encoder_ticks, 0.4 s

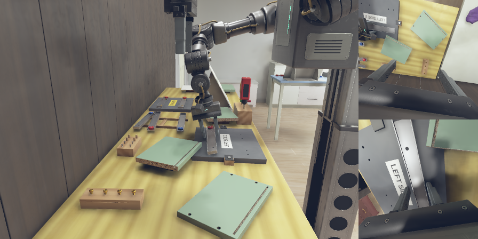R joints 78 -7 -112 87 -69 1 -90, 369 27 44, -21 -1 -98, 97 8 -21, 42. L joints -28 140 30 124 -56 30 159, 427 356 381, 0 0 -100, 0 100 0, 110. Torso joints 796. Base. Camera 335 978 396, 16 -94 -30, -99 -17 0
2934,1969,775,3042,1264,2062,1024,42,1725,3646,2393,3454,1407,2384,3855,110,796,0,0,2048

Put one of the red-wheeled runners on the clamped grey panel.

2926,1968,768,3035,1269,2056,1019,42,1725,3646,2393,3454,1407,2384,3855,110,796,0,0,2048
